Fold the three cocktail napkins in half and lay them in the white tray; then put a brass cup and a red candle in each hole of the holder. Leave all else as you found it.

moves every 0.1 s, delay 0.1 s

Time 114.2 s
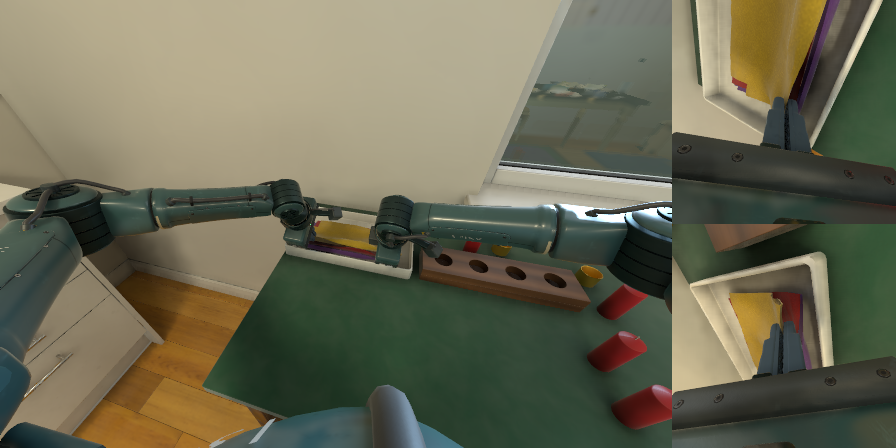C538 R534610360514587548477550416002e589543295 L485610374513587548476550417002e411549314

R501497503 L500497503
R501494505 L501494505
R501492506 L502491506
R502489508 L502489508
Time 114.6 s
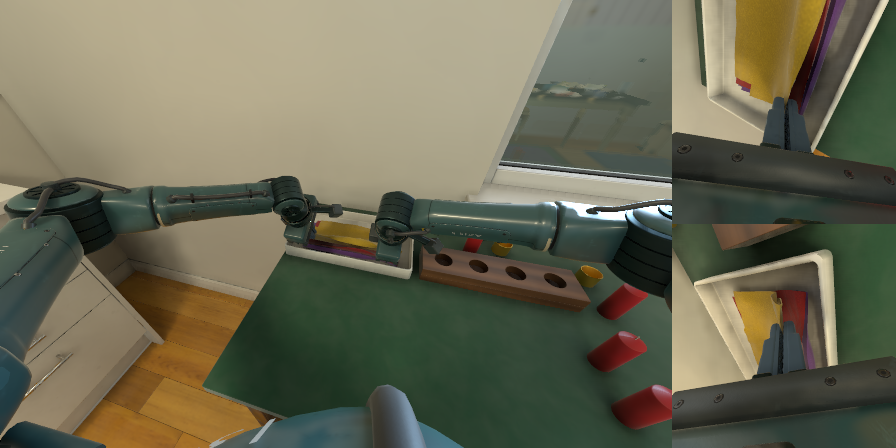C538 R535608362514587548477550416002e588542296 L485608376513587548476550417002e412548315

R503487509 L503488509
R503486510 L504487510499500500500
R503486511499500501500 L504486511
R503486511 L503485511
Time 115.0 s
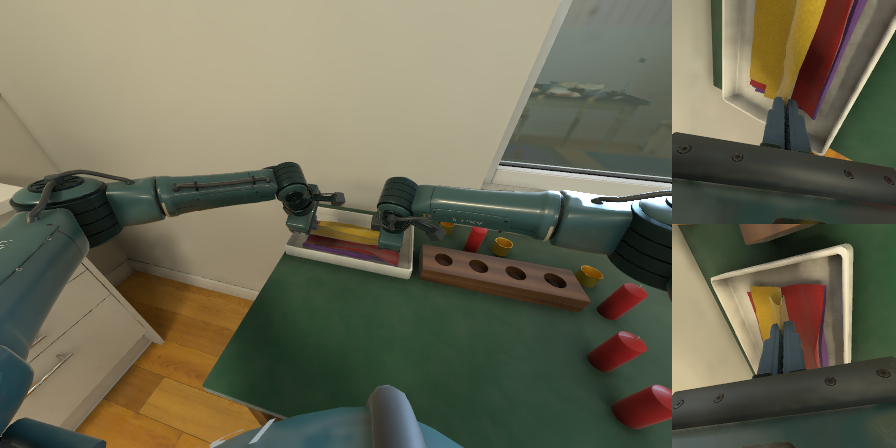C538 R536602366513587547476549416002e588540296 L487602380513587548476549416002e415546316

R503486511 L503486510
R502486511 L503485511499500500500
R502486511499500500500 L503485511
R503486510 L504486511499500500500
